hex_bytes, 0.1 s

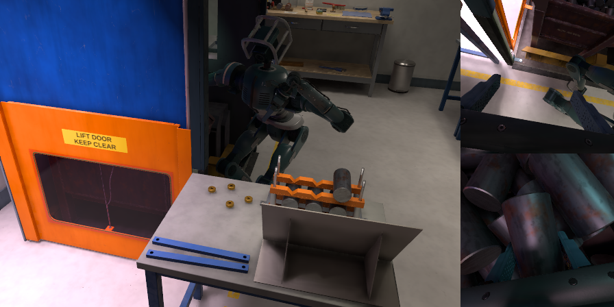R -539 1203 2265, -43 90 -2, 47 24 85, 61. L 191 715 1648, -51 85 12, 24 0 97, 110. Base. Camera 1621, 1 49 87, 100 -3 0

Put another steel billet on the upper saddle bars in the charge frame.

80D7ED7C3800800800878800800800800800800000800800800
